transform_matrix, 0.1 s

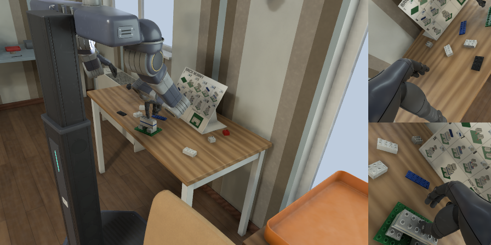R 417 157 85, -1 2 -100, 98 18 -1, 36, tips 14 21 124, 23 73 126, 7 73 125, -10 40 66, -21 39 59. L 397 582 204, 0 0 -100, -83 56 0, 96, tips 15 12 123, 21 -106 124, 4 -106 125, -13 -107 122, -28 -104 102. Base. Camera -472 -901 765, 66 59 -46, 69 -72 6
right matrix: -0.177 0.984 -0.015 0.417 0.984 0.177 0.021 0.157 0.023 -0.011 -1.000 0.085; gripper: 0.036; thumb: 0.014 0.021 0.124; index: 0.023 0.073 0.126; middle: 0.007 0.073 0.125; ring: -0.010 0.040 0.066; little: -0.021 0.039 0.059
left matrix: -0.565 -0.825 0.003 0.397 -0.825 0.565 -0.001 0.582 0.000 -0.003 -1.000 0.204; gripper: 0.096; thumb: 0.015 0.012 0.123; index: 0.021 -0.106 0.124; middle: 0.004 -0.106 0.125; ring: -0.013 -0.107 0.122; little: -0.028 -0.104 0.102
base: 0.000 0.000 0.000

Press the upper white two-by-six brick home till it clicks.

right matrix: -0.168 0.986 0.010 0.416 0.986 0.168 0.006 0.155 0.004 0.011 -1.000 0.071; gripper: 0.038; thumb: 0.018 0.020 0.126
left matrix: -0.565 -0.825 0.000 0.400 -0.825 0.565 -0.002 0.583 0.002 -0.001 -1.000 0.202
